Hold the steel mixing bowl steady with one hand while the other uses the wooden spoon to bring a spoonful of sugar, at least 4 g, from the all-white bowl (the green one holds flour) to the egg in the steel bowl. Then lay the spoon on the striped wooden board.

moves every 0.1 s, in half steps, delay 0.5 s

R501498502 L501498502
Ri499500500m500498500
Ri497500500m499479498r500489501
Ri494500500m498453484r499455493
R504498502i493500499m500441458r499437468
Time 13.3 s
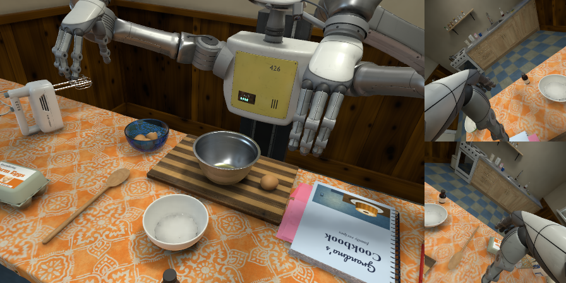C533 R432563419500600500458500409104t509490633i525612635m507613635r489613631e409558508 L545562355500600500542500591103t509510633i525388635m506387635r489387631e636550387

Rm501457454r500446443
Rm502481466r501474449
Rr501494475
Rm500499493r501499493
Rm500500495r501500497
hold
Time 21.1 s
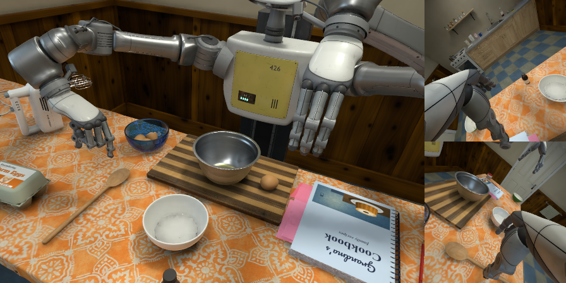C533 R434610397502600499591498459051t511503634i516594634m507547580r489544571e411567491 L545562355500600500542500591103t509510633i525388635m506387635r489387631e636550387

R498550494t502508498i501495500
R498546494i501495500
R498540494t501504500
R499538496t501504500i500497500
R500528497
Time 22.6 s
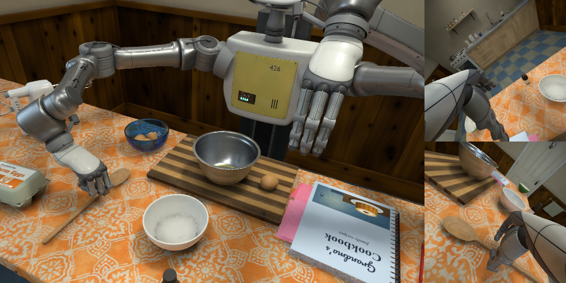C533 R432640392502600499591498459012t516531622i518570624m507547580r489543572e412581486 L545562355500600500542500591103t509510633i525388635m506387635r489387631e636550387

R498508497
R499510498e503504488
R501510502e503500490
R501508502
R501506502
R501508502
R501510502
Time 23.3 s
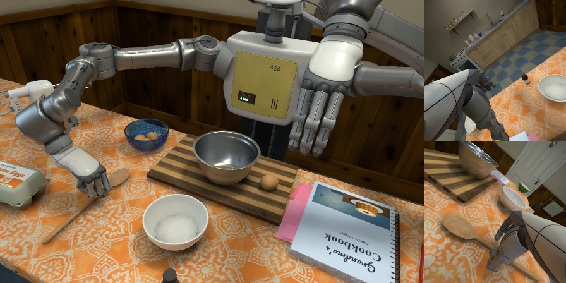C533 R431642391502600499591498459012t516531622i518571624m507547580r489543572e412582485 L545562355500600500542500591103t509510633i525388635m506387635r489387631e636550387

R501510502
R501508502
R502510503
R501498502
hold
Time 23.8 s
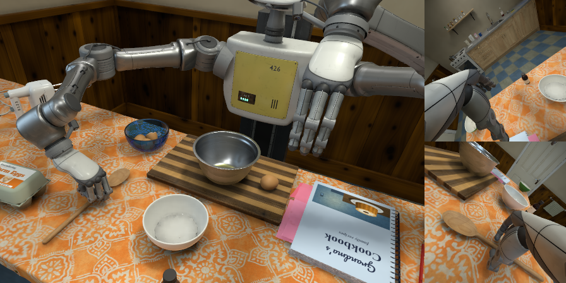C533 R431645391502600499591498459012t516531622i518571624m507547580r489543572e412583484 L545562355500600500542500591103t509510633i525388635m506387635r489387631e636550387

hold
hold
hold
hold
hold
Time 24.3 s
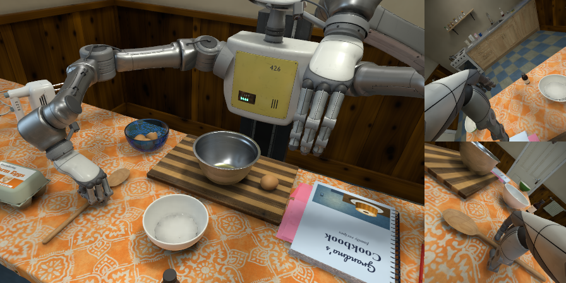C533 R431646391502600499591498459012t516531622i518571624m507547580r489543572e412583484 L545562355500600500542500591103t509510633i525388635m506387635r489387631e636550387

R502498503
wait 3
Rt501504500i501496500
Rt501505500i501495500
Rt501505500i501495500
Rt501505500i500495500
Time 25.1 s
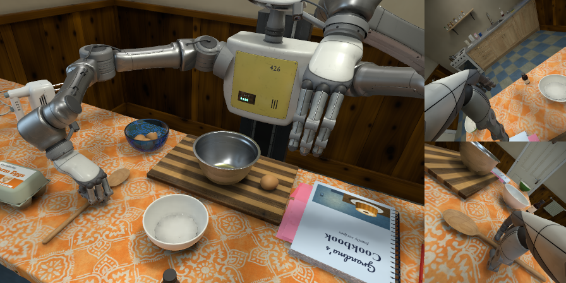C533 R431646391502600499591498459012t516531622i518571624m507547580r489543572e412583485 L545562355500600500542500591103t509510633i525388635m506387635r489387631e636550387

Rt501505500i500495500
Rt501505500i500495500
Rt501505500i501495500
Rt500502499i500497499r500500499
Rt500505498i501494497m500501498r500500498
Rt501508496i502491495m500500496r500500497
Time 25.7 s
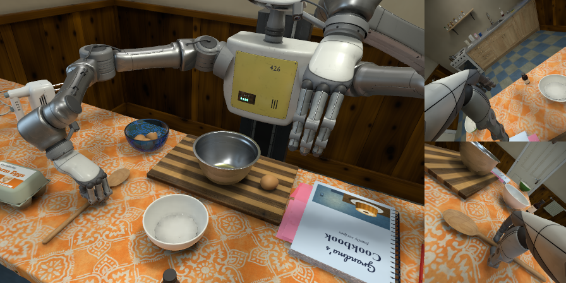C533 R431646391502600499591498459002t518538623i519564624m507547580r489543572e412583485 L545562355500600500542500591103t509510633i525388635m506387635r489387631e636550387

Rt501509496r500500497
Rt501509497i502491496m500500497r500500497
Rt501509497i501491496m500500497r500500497
Rt501509497m500500497r500500497
Rt501509497m500500497r500500497
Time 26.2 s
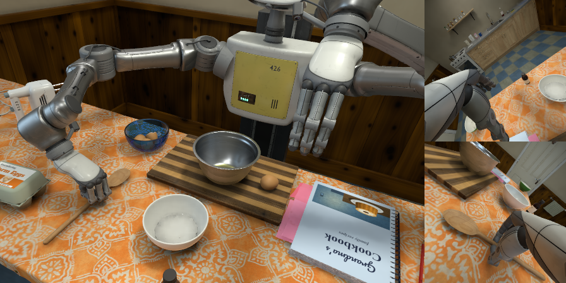C533 R431646391502600499591498459000t518540622i519562624m507547578r489543570e412583485 L545562355500600500542500591103t509510633i525388635m506387635r489387631e636550387

R501496502t501509497m500500497r500501497 L502502506500504500500t500497501i500503501m500503500r500503500
R501494502 L501506514500514503500t501493501i500507501m500507500r500507500
R501492502t501509497m500500497r500501497 L501514522498524504500t502490500i500510500m500510500r500510500
R501488502 L500520527499530506500t502489500i500510500m500511500r500511500
R505476504 L500522533500534507500t502491499i500509499m500511500r500511500
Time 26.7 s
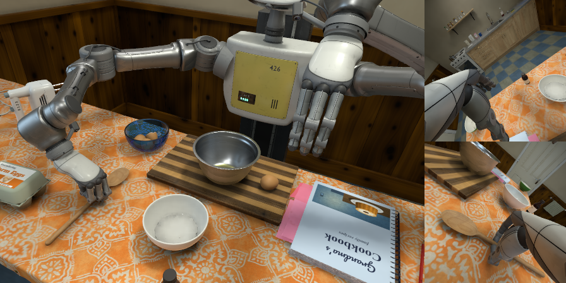C533 R431646391502600499591498459000t518540622i519562624m507547573r489544565e412583485 L545562355500600500542500591103t509510633i525388635m506387635r489387631e636550387

R512462509500502500500t501509497m500501498r500501499 L498522534499538508500t501491500i500509500m500511500r500511500
R524452519500506500500 L500524533498538507500t502491500i500510500m500511500r500511500
R541452532499508498500 L500524533499538506500t502490500i500511500m500511500r500511500
R558464544496510495500e484472552 L500524533500538507500t500496500i500502500m500501500r500505500
R571484555493514490500 L498522534500538507500t501482498i499509499m500505499r500505500
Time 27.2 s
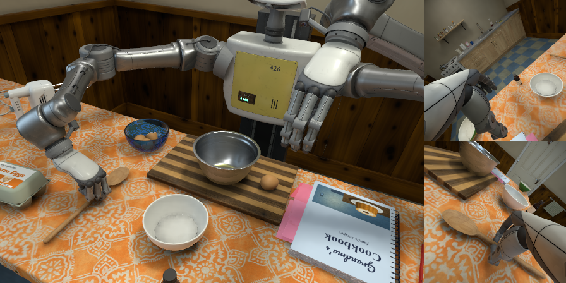C533 R431643391502600499591498459000t518540622i519562624m507547569r489545561e412582485 L544566360497600500560502580079t511497634i525401636m506401635r489401631e642555388

R578496561493516488500 L498524534500536507500t500499500i500502500m500502500r500502500
R581502565492516486500 L497524532499536508500t500498500i500504500m500505500r500502500
R579502563492514486500 L498524531499538508500t500492500i500506500m500504500
R578504561494514485500e493484555 L498524531499538506500t500501500i500501500m500501500
R568506551495514486500e497488542 L498522531499536506500e507522500
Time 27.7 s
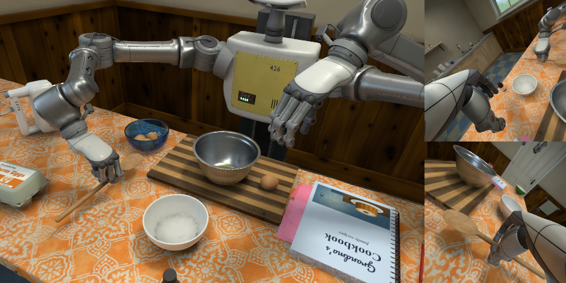C533 R443634400504600496587495451000t518540622i519562624m507548568r489546561e408575497 L543572369491600500584508554056t513484634i525412635m506412635r489414631e650562390

R552514539496510491500 L498522531500536507500e508520501
R532520526496506495500 L498524531500538507500e503528498
R517524512 L497524532499538506500e498532494
R505520504 L497524532499538506500
R501510502 L497524532499538506500
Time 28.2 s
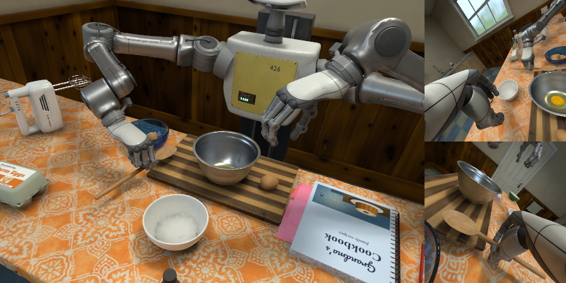C533 R463635415514598489578482441000t518540622i519562624m507548568r489546561e405572514 L542579377485599503596514523046t514480634i524418635m506417635r489415631e654568391

L498524531500536507500
L498522531500536507500
L498524531499538506500
L497524532499538506500
L497524532499538506500
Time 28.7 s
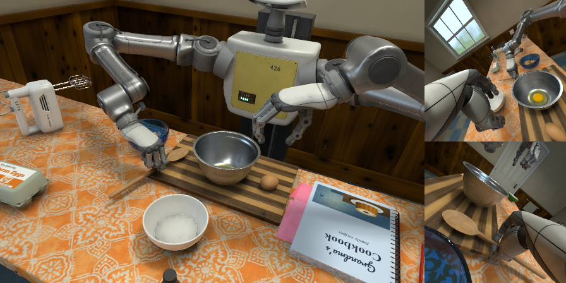C533 R467640418516598487576479439000t518540622i519562624m507548568r489546561e405573516 L541586385481598508597519489049t513482634i524417635m506416635r489415631e654575390

L497524532499538506500
L495534534499534506500
L491550532499530506500
L488560527500520503500e482540496
L487560520e490534500
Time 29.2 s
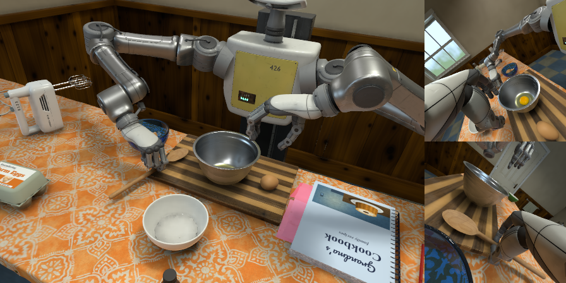C533 R467640418516598487576479439000t518540622i519562624m507548568r489546561e405573516 L540592394479597514587525457049t513482634i524417635m506416635r489415631e649585387

L492546513500502500500e497526502
L498526507e498516501
L500510503
hold
hold
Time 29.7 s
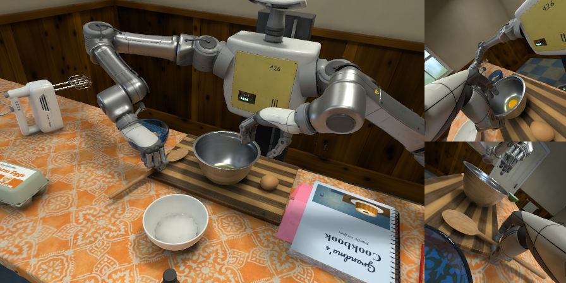C533 R467640418516598487576479439000t518540622i519562624m507548568r489546561e405573516 L537605401479596518574528439049t513482634i524417635m506416635r489415631e644595386

hold
hold
hold
L502496503
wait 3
Rt501504499i501495498 L498514504t500497500i500503500m500503500r500504500
Rt500499500i500499500 L496530508t501496500i500505500m500505500r500505500
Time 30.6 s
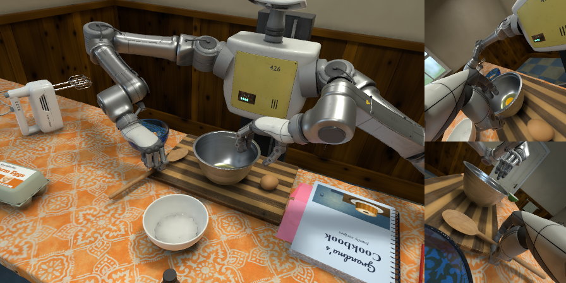C533 R467640418516598487576479439000t518540622i519562624m507548568r489546561e405573516 L536609401479596518574528439049t513482634i524417635m506416635r489415631e644597386

Ri500501500 L493538510r500505500
L493536508t501496500i500505500m500505500r500505500
R501490502t500500499i500501499 L495530506t500497501i500505500m500505500r500505500
R501478502t500499500i500502500 L496522505t500497501i500505500r500505500
R501470502t499495500i499505500m500499503r500499503 L499512506t500497500i500505500m500505500r500505500
